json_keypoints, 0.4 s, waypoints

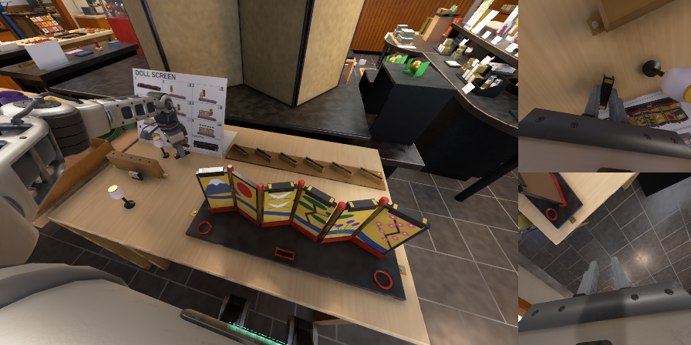R 390 -430 262, 0 0 -100, 91 -42 0, 24. L 533 465 42, 0 0 -100, 58 82 0, 16. Base. Head 16 48. Camera 116 22 505, 64 18 -74, 28 -96 0
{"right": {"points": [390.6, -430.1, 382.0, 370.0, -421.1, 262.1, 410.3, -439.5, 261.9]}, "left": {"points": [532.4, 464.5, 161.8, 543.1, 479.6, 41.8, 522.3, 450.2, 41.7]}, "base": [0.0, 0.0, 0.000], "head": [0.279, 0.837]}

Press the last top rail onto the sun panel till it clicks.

{"right": {"points": [390.5, -430.2, 382.0, 369.6, -421.0, 262.1, 410.5, -439.7, 262.0]}, "left": {"points": [471.2, 406.7, 263.3, 479.8, 412.0, 143.3, 463.0, 401.1, 143.3]}}
